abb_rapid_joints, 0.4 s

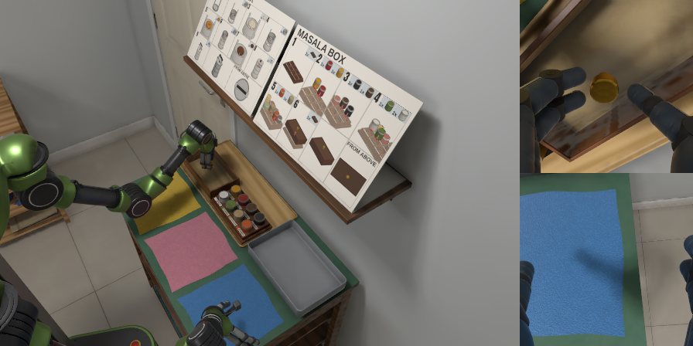R joints 7 18 116 57 -113 82, 598 -162 133, 53 21 -82, 37 -93 0, 126, tips 0 -75 146, 12 74 147, -12 74 147. L joints 31 36 84 -22 -86 -150, 594 583 83, -1 0 -100, 40 92 0, 36, tips 0 27 146, 12 -26 147, -12 -25 146. Torso joints 509. Base. Camera 554 -700 1343, 14 68 -72, 98 -20 0
T_ROB_R: MoveAbsJ [7.4,18.3,115.9,57.2,-112.6,81.8], vmax, fine, tool0;
T_ROB_R: g_MoveTo 126.1;
T_ROB_R: Set_thumb [0.0,-74.9,145.6];
T_ROB_R: Set_index [11.5,73.7,146.7];
T_ROB_R: Set_middle [-11.5,73.6,146.7];
T_ROB_L: MoveAbsJ [31.4,36.2,83.7,-21.9,-85.7,-150.2], vmax, fine, tool0;
T_ROB_L: g_MoveTo 35.7;
T_ROB_L: Set_thumb [0.0,27.2,145.8];
T_ROB_L: Set_index [11.5,-25.7,146.8];
T_ROB_L: Set_middle [-11.5,-25.5,146.2];
Set_torso [508.5];
Set_base [0.0,0.0,0.0];

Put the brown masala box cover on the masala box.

T_ROB_L: MoveAbsJ [31.4,35.8,83.3,-22.0,-85.0,-149.9], vmax, fine, tool0;
T_ROB_L: g_MoveTo 36.3;
T_ROB_L: Set_thumb [0.0,27.5,145.9];
T_ROB_L: Set_index [11.5,-25.6,146.8];
T_ROB_L: Set_middle [-11.5,-25.8,146.3];
